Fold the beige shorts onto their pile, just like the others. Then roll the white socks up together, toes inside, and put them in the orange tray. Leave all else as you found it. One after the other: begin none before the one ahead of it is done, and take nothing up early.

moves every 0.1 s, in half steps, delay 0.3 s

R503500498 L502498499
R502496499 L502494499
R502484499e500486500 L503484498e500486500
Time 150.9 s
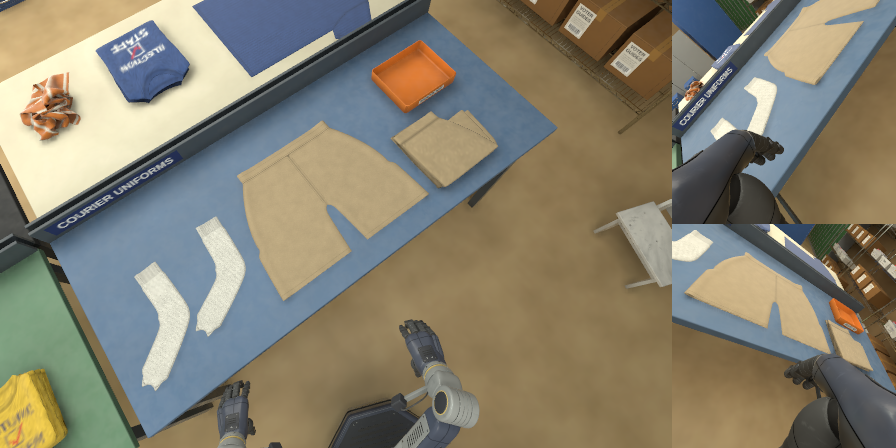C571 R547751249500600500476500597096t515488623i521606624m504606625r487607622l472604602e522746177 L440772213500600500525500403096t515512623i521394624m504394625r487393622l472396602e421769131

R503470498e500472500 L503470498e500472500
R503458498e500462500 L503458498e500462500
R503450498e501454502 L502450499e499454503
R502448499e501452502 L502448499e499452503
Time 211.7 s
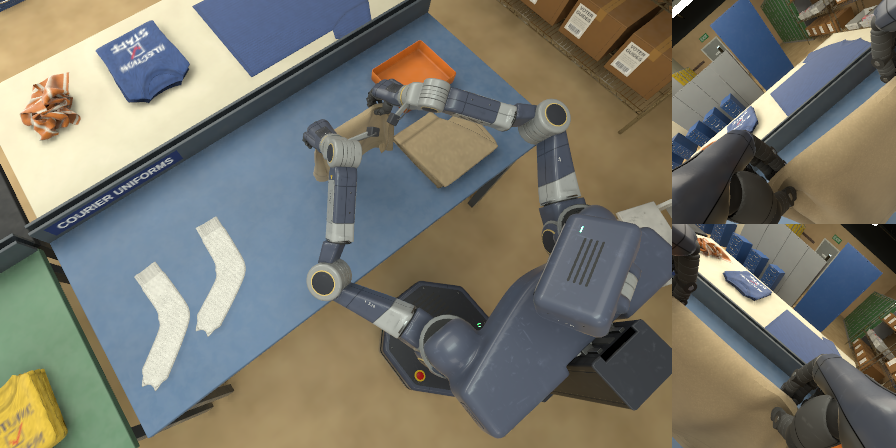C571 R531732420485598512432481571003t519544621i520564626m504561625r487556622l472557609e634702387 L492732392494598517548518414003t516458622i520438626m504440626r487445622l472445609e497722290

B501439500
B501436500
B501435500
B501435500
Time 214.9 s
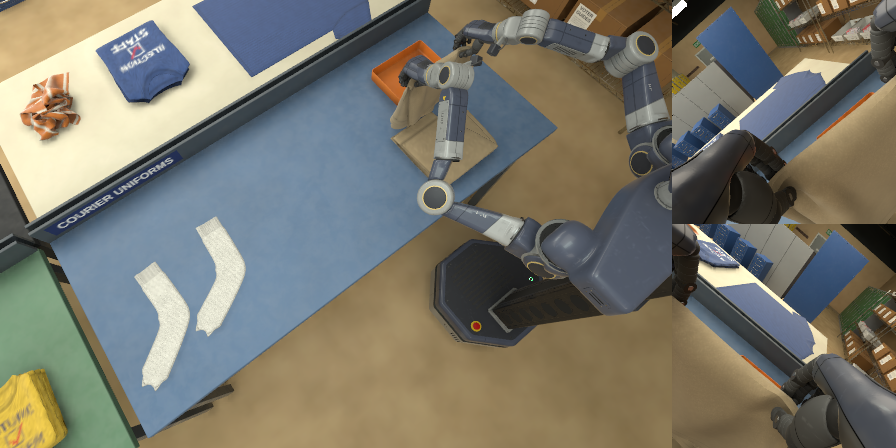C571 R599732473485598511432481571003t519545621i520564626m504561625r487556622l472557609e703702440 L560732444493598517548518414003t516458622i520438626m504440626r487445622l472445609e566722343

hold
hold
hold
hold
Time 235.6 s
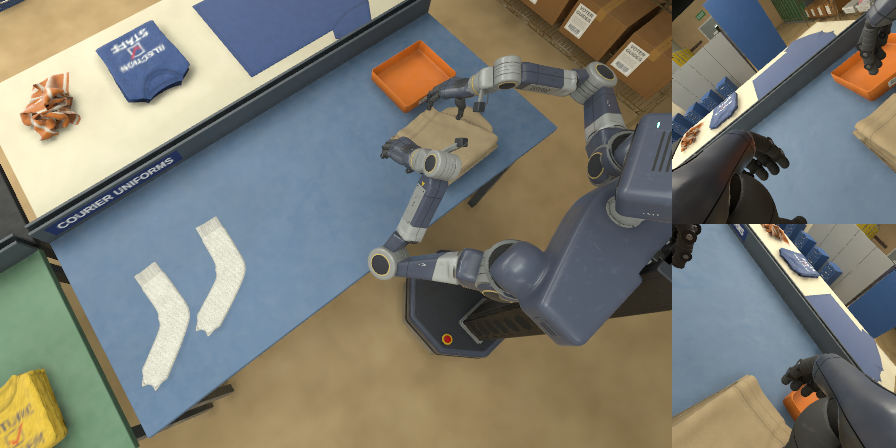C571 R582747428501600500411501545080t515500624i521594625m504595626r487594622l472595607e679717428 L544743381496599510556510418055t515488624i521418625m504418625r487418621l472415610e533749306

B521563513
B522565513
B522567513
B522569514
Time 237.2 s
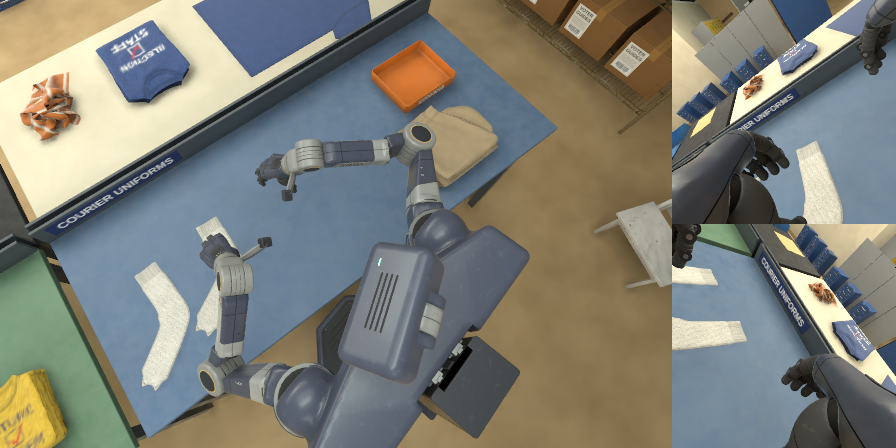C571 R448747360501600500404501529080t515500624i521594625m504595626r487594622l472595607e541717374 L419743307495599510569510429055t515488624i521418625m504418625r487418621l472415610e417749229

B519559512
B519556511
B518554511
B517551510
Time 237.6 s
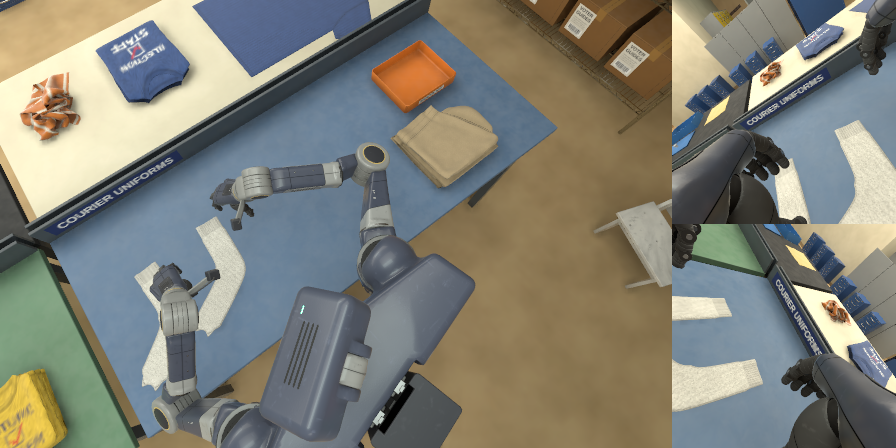C571 R422747343502600500403501526080t515500624i521594625m504595626r487594622l472595607e518717363 L395743290495599509572510431055t515488624i521418625m504418625r487418621l472415610e399749214

B516547509
B515544509
B513541508
B512536507
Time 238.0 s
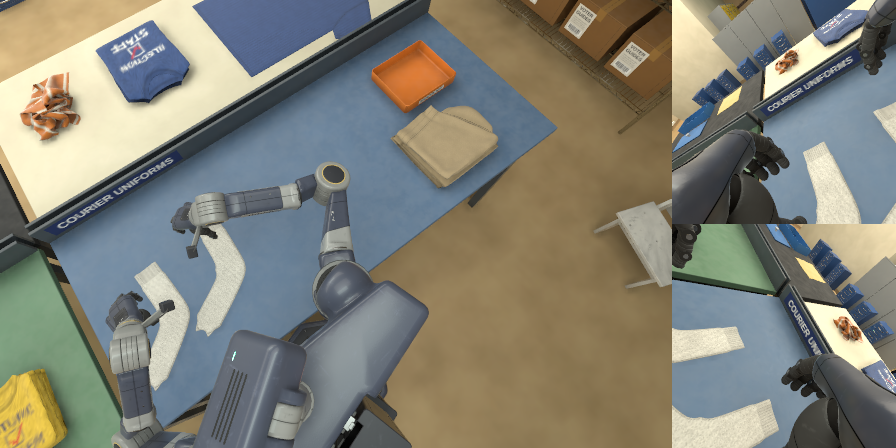C571 R398747326502600500403501523080t515500624i521594625m504595626r487594622l472595607e493717349 L372743272494599509574510434055t515488624i521418625m504418625r487418621l472415610e379749196

B511532507
B510528506
B508524505
B506520504
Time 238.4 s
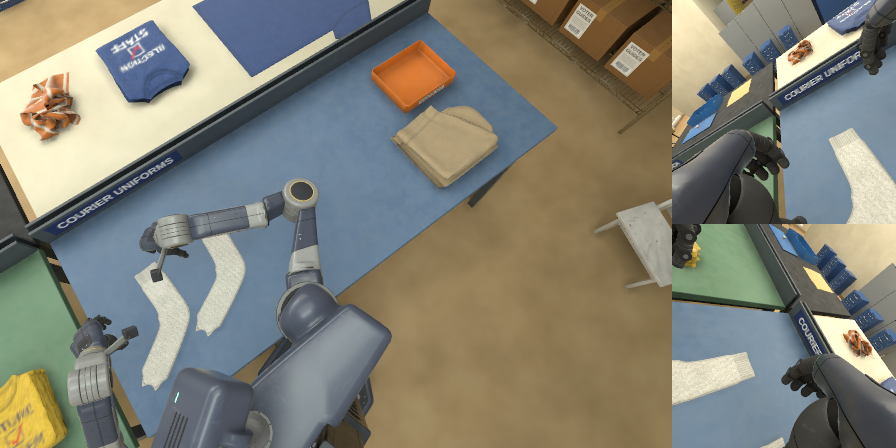C571 R380747313502600500402502520080t515500624i521594625m504595626r487594622l472595607e475717338 L356743258494599509576510435055t515488624i521418625m504418625r487418621l472415610e364749182

B505516503
B504511502
B502506501
hold
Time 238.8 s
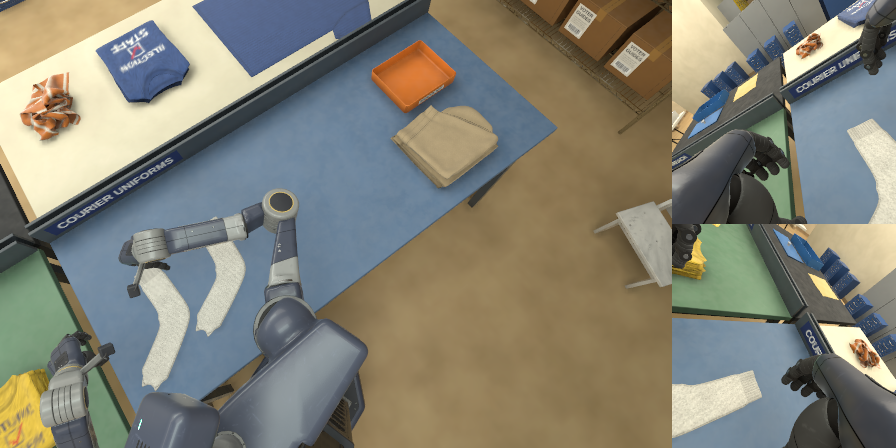C571 R368747304502600500402502519080t515500624i521594625m504595626r487594622l472595607e462717330 L345743248494599509577510437055t515488624i521418625m504418625r487418621l472415610e354749173

hold
hold
hold
hold
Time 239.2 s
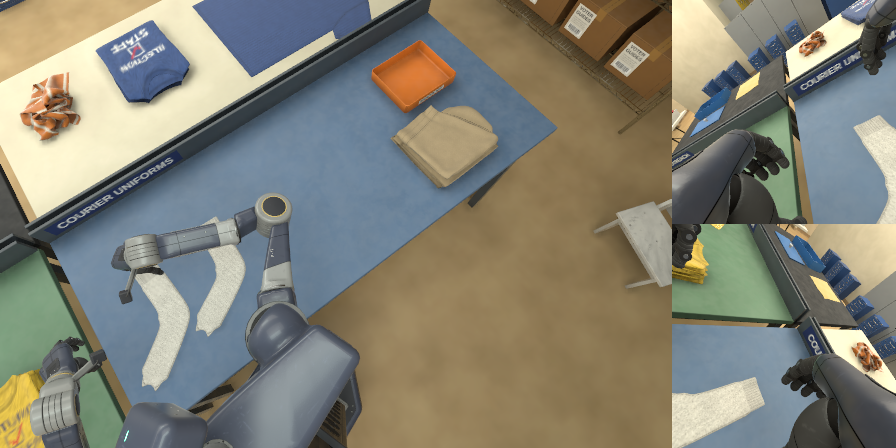C571 R366747302502600500402501518080t515500624i521594625m504595626r487594622l472595607e460717329 L343743247494599509577510437055t515488624i521418625m504418625r487418621l472415610e353749171

R487512501500492500500t500502500i500499500m500499499r500499500l500496502 L508516490499492498500t500498500i500502500m500501500r500502500
R473526505501482502500t500510500i500490500m500491500r500491500l500483502 L517532485496482498500t500494500i500505500m500505500r500505500l500503500
R466536509503476501500t500512500i500488500m500489500r500489500 L521544485494476497500
R462542511503474501500t500512500i500489500m500488500r500489500 L523552484493474495500t500495500i500504500m500505500r500505500l500503500
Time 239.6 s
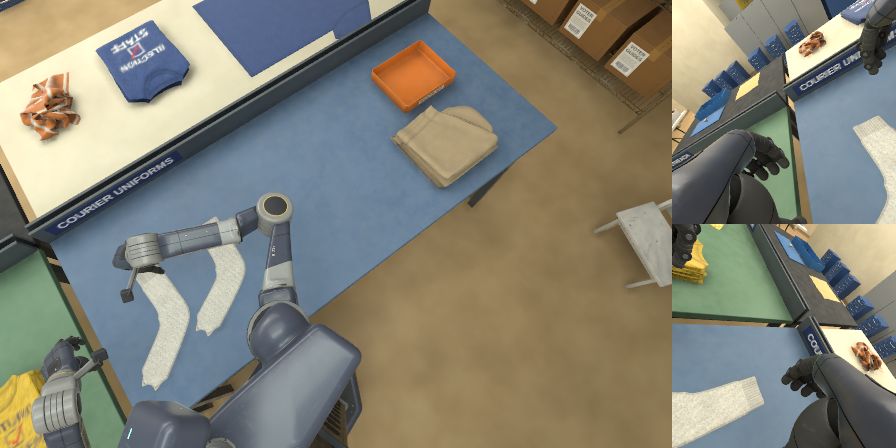C571 R366747303501600500402501518080t515500624i521594625m504595626r487594622l472595607e460718329 L343743247494599509577510438055t515488624i521418625m504418625r487418621l472415610e354750171

R458548508501472502500t500511500i500489500m500488500r500489500 L526558480494474494500t500497500m500501500l500504500
R458554508501472502500t500504500i500498500m500499500r500495500l500502500 L525562479495474496500t501488498i500507499m500503499
R460560507501472502500t501514498i500492499m500497499r500495500l500500501e473524486 L525568479495474496500t500498500i500502500m500501500e534532487
R463562508502474503500t500502500i500497500m500497500l500499500 L523572480494474497500t501491499i500505500m500504500
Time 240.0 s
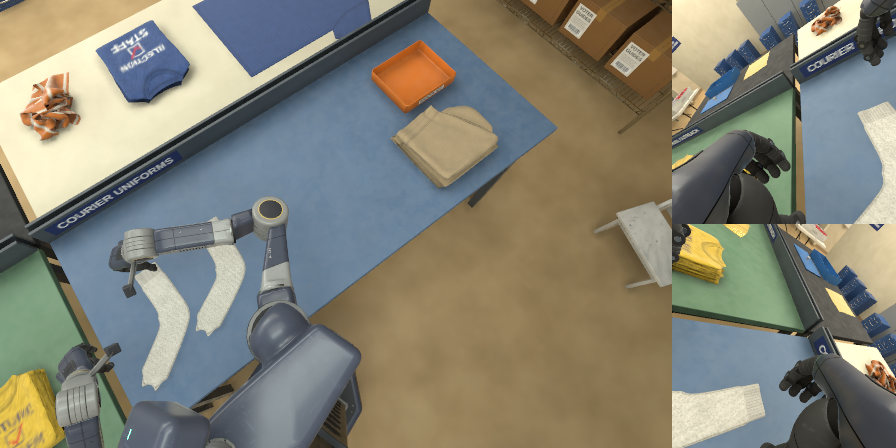C571 R359755304501600501400501502058t515511624i521583625m504584626r488584622l472578609e457722328 L347752244496600504586506450045t515483624i521423625m504423625r487423621l472419610e357754172

R466564506502476503500t501510498i500492499m500494499 L522572482496476498500t499506501i500497501m500500501
R470568504501478502500t500496500i500500501m500498500 L521572485496480498500
R476566503503480501500t500497500i500501500m500499500 L520572486497484499500
R480564502503484501500t499495501 L516570488500486500500t500503500e545526474
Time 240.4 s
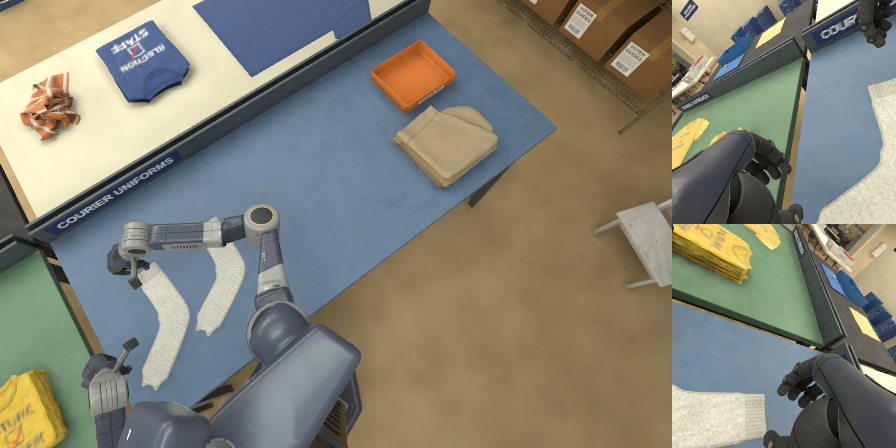C571 R350768307500600502402500481040t515522624i521575625m504579625r488577622l472579609e451727325 L352767239498600500595501468035t515477624i521427625m504425625r487424621l472422610e365762169

R485560502500486500500 L516564491500488500500
R489558502500488500500e480518482 L512558493500492500500
R491550501501492502500 L510550494500494500500
R495542499501494502500 L509542495500496500500
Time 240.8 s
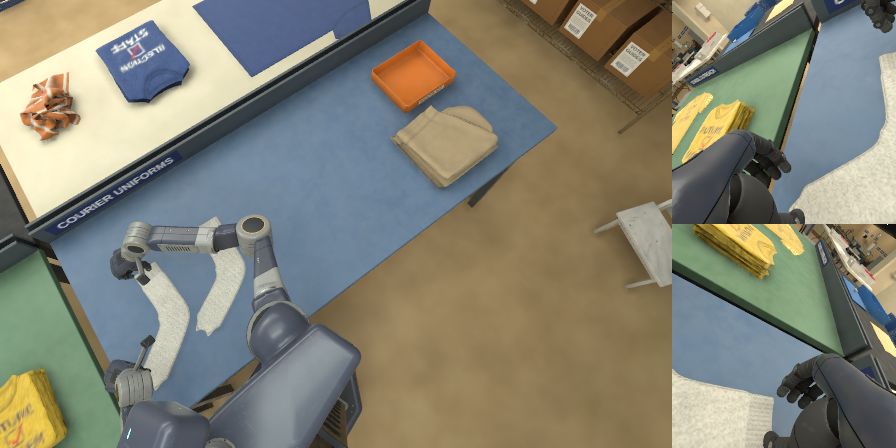C571 R343785308500600503406501465041t515519624i521575625m504576625r488576622l472578609e444735319 L357785236500600498598500482042t515482624i521425626m504425625r487424621l472422610e378770163

R497524499 L505524497500498500500
hold
hold
hold
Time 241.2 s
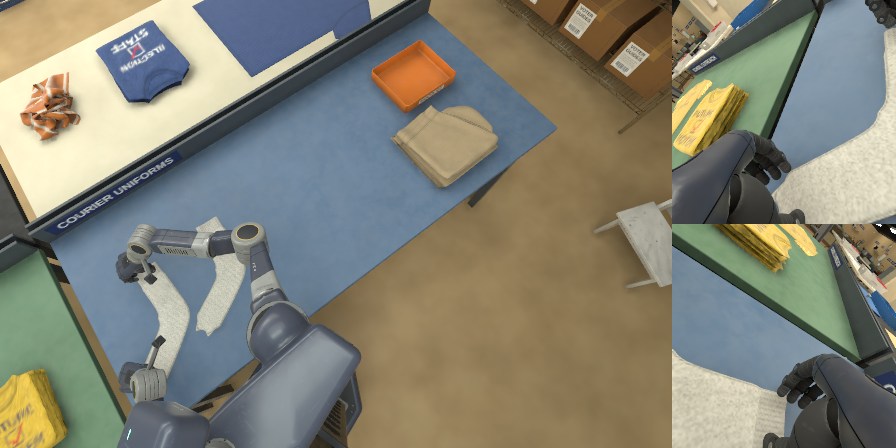C571 R341794308499600503409500459042t515519624i521575625m504576625r488576622l472578609e442738316 L358794235500600498599500486042t515482624i521425626m504425625r487424621l472422610e384773160

R502506499 L502508499
R502520499 L502522499
R503526498 L501526497
R502522499 L501520497
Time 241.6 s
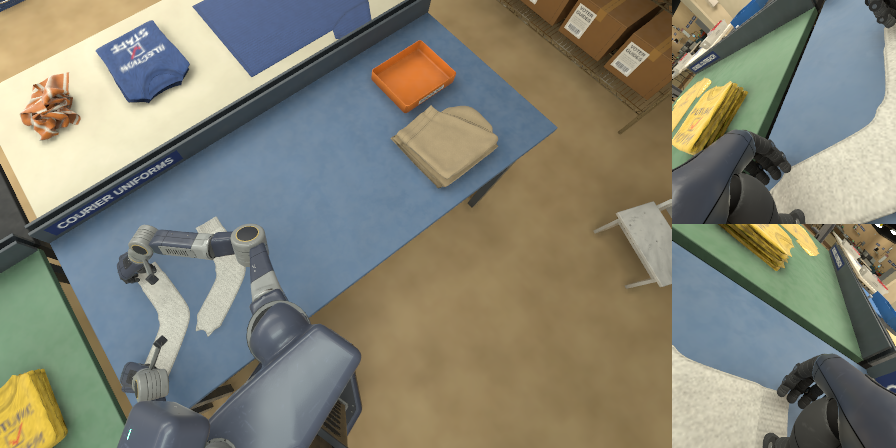C571 R341796308499600503409500459042t515519624i521575625m504576625r488576622l472578609e441739316 L358796235500600498599500487042t515482624i521425626m504425625r487424621l472422610e385773159

R502516499 L502514499
R502508499 L502510499
R503508498 L502506499
L502506499
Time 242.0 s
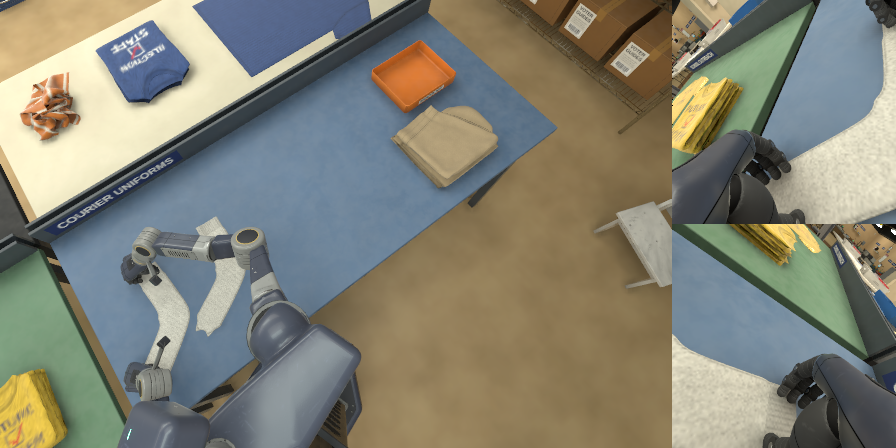C571 R341801308499600503409500459041t515519624i521575625m504575625r488576622l472578609e441741314 L358801235500600498599500487042t515482624i521425626m504425625r487424621l472422610e387774158

Rt500499500m499500500
hold
Ri500501501
hold
R502506499t501503500i500499500r500494500l500495500 Lt500497500i500502500m500501500r500506500l500507500
Rt501511499i500495500m501497500l500494500 Lt501489499i500506499m500503499
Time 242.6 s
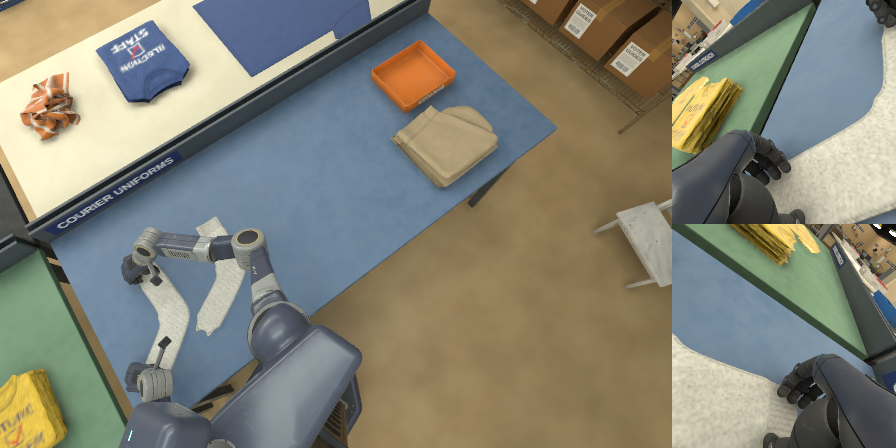C571 R341801308498600503409500459041t515518624i521574625m503575625r488576622l472578609e441741314 L358801235499600498599501487042t515482624i521425626m504425625r487424621l472422610e388774157

Rt502519496i500491498m501495499 Lt501481497i500510498m500505499
Rt501519496i500490498m500494499r500497500l500497500 Lt501481496i500511498m500506499r500503500l500503499
Rt501515496i500490498m500494499r500496500l500497500 Lt501486496i500510498m500506499r500504500l500503500
Rt500505499i500495500r500496500l500496500 Lt501495499i500506500m500505500r500505500l500504500
R504506500t500498501i500498500m500497500r500495500l501495500 Lt500502501i500502500r500505500l500504500
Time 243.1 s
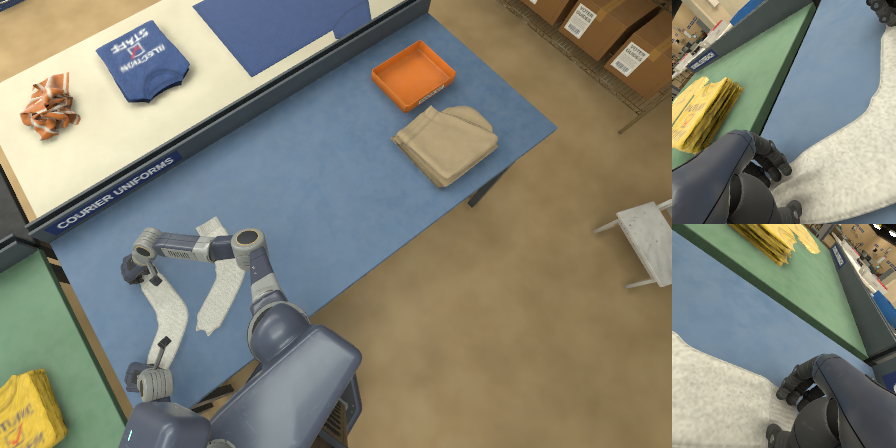C571 R341801308498600503409500459019t516534621i521567624m504571624r488570622l472572609e441741314 L358801235499600498599501487020t516466622i521433624m504429624r487430621l472429609e388774157

Rt499494503i500501501r500496500l501496500 Lt499506503i500499501r500504500l500504500
Rt499493503m500499501r500496500l500496500 L503504498t499506502m500501501r500504500l500504500
R504506500t499494502i500502501 Lt499506502i500499501
Ri500502501r500498500l500498500 Lr500502500l500503500
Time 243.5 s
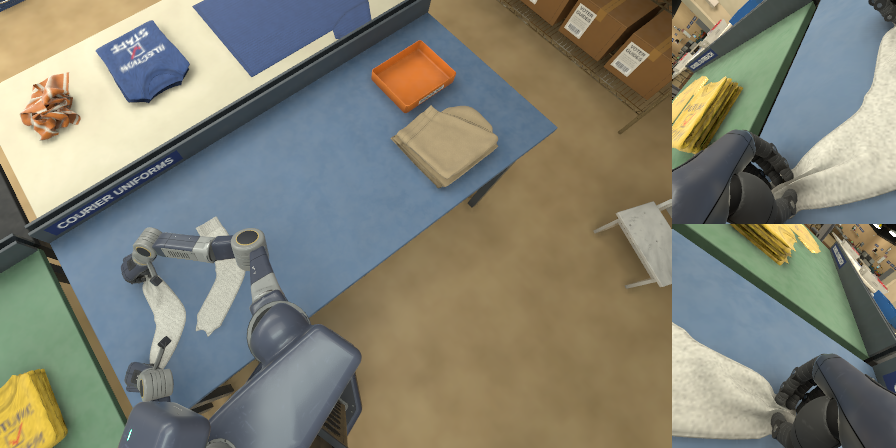C571 R341801308498600503409500459012t516537621i521563623m504566624r488565622l473566609e441741314 L358801235499600498599500487012t516463622i521438624m504434624r487436621l472434609e388774157

R504508500t500496501 L502506499t500504501i500499501
Rt500496501i500502501 Li500498501l501500500
Rt500495501i500503501m500501500r500503500l500503500 L502504499t500504501i500497501m500498501r500497500l500496500
Rt500493501i500505501m500502500r500506500l500506500 Lt500506501i500495501m500497501r500493500l500493500
Rt500493502m500502501r500507500l500507500 Li500494501r500492500l500493500
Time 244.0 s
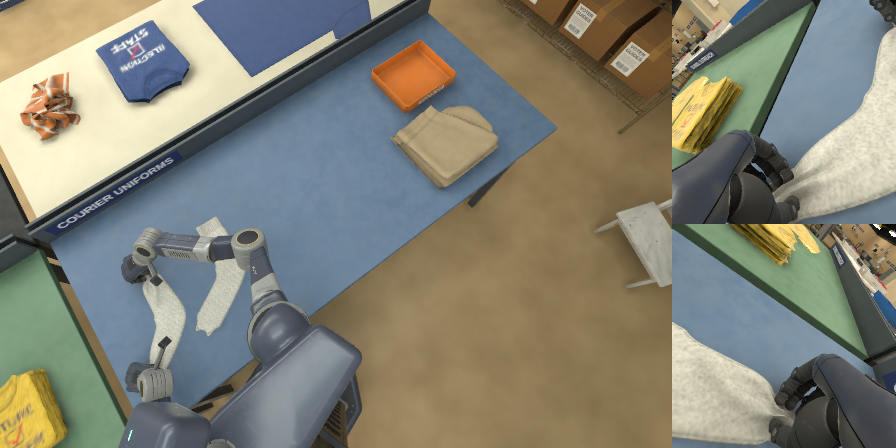C571 R341801308498600503409499459016t515533623i521563624m504566625r488562622l473564609e441741314 L358801235499600498599501487017t515469623i521438624m504435625r487439621l472438609e388774157

Rt500493502i500506501m500502501 Lt500505501i500494501m500497501r500495500
R502508499t500493501m500502501 Lt500505501i500494501m500496501
R502508499499500498500t500500501i500501500m500500501r500494500l500494500 Lt500500501i500499501m500500501r500502500l500501500
Rt500507499i500497500m500498500 Lt500499500i500498500r500503500l500504500
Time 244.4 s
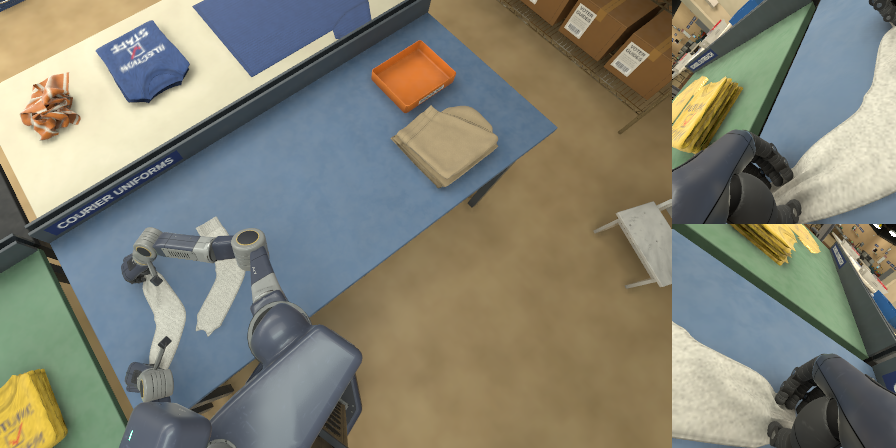C571 R341801308498600503409500459021t515530623i521565624m504567625r488568622l473570609e441741314 L358801235499600498599500487023t515472624i521435625m504434625r487432621l472431609e388774157

Rt501513497i500494499m500497499 Lt501494499i500501500m500501500r500506500l500506500
R504508500t501516495i500492498m500496498 Lt501488497i500504499m500503499r500506500l500506500
R503506498t502514495i500492498m500496499r500499500l500499500 L502504499t502484496i500508499m500504499
Rt501509497r500499500l500499500 Lt501483495i500509498m500505499
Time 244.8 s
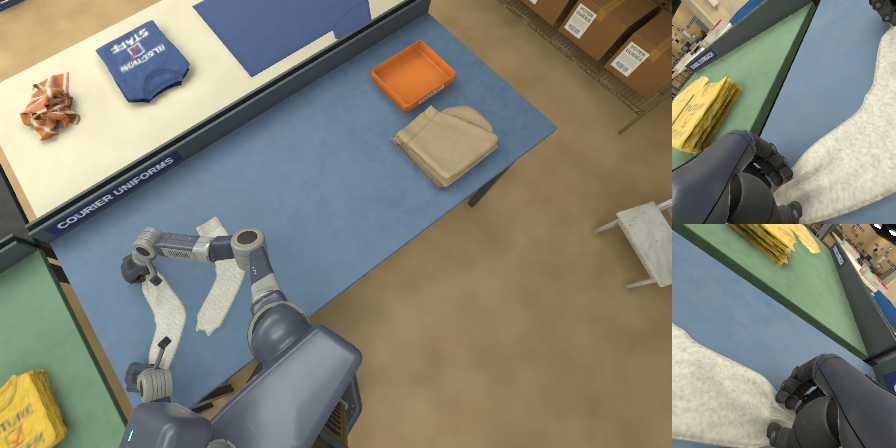C571 R341801308498600503409500459016t515534623i521564624m504566625r488563622l472565609e441741314 L358801235499600498599500487023t515472624i521434625m504434625r487435621l472433609e388774157

R504506500m500497500 Lt501488496i500507498m500504499r500501500l500501500
Rt501507498i500495499r500498500l500498500 L502504499t500492497i500505499m500503499r500502500l500502500
Ri500494499m500497500l500498500 Lm500503500r500503500l500503500
Rr500498500l500498500 Lm500502500
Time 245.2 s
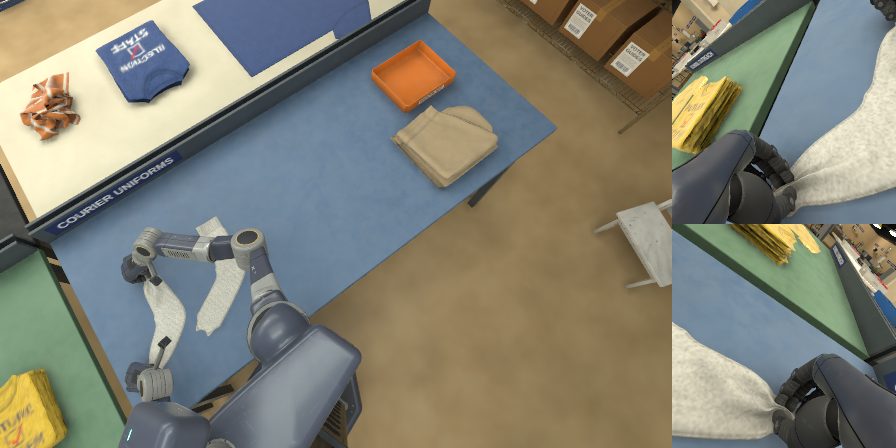C571 R341801308498600503409500459004t516543620i521560623m504563624r488562622l472564609e441741314 L358801235500600498599500487002t516457620i521441624m504439624r487439621l472437609e388774157

R503508498t501507497m500497499r500498500l500498500 Lt500494498
Rt501506498r500498500l500498500 L502506499t500496499r500502500l500501500
Rt501508497i500493498m500497499 Lt500492497i499506498m500503499l500501500
R504510500t501509497 L502504499
Rr500499500 Ll500501500
Lt501491497
R506508499m500497499l500499500
Rt501510496i499492498 L502506499i500507498m500503499
